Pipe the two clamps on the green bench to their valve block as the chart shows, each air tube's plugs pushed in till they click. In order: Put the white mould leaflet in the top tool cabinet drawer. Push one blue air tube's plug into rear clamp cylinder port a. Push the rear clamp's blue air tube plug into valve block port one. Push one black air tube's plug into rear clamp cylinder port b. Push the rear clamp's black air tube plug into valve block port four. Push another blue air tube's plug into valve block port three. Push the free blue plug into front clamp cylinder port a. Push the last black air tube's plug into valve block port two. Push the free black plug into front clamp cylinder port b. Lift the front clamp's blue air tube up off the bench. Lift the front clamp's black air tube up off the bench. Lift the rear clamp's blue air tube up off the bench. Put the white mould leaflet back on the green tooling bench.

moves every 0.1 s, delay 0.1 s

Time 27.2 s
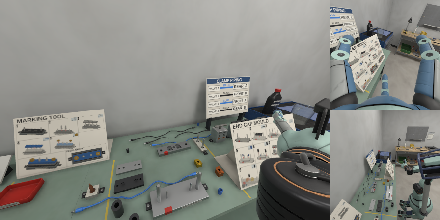C525 R589541303582508557552532421142t500418647i571541647m429541647e578523191 E497525

hold
E494510
E480533
E464560
E456574
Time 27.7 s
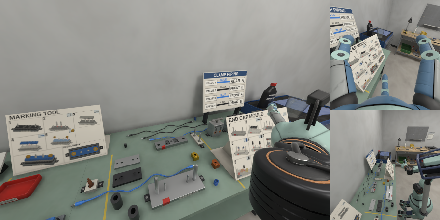C532 R584538310578507562557532424142t500418647i571541647m429541647e580521197 E493532

E461566
hold
hold
hold
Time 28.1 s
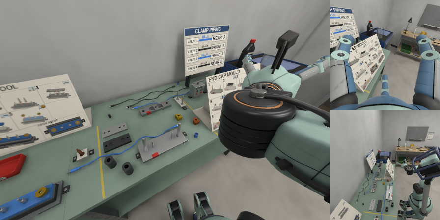C545 R573534322569507572567532433142t500418647i571541647m429541647e584516210 E485545

hold
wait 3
R500499500
R500495500e500495499
R500489499e499488498
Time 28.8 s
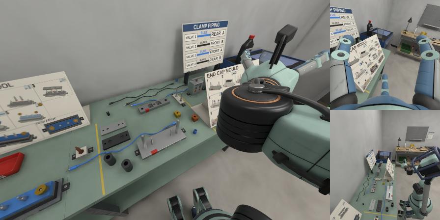C545 R572533323569507572567532433142t500418647i571541647m429541647e584516211 E485545

R500483500e498481498
R500478500e498479498
R500473500e499479498
R500473501e499479499
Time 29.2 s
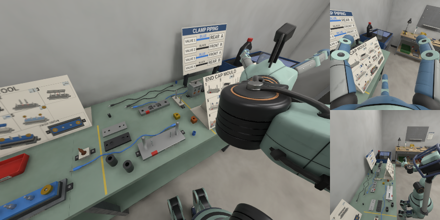C545 R572533324569507572567532433142t500418647i571541647m429541647e583515211 E485545

R500478501e498480499
R500480500e499481499
R500479500e500481499
R500479500e500481500
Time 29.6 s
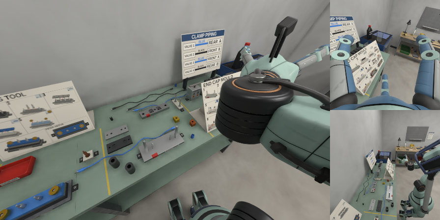C545 R572531325569508572567532433142t500418647i571541647m429541647e582516211 E485545

R499479501e500481500
R499479500e500481500
R500481500e499481499
R500480500501500500500e499480499
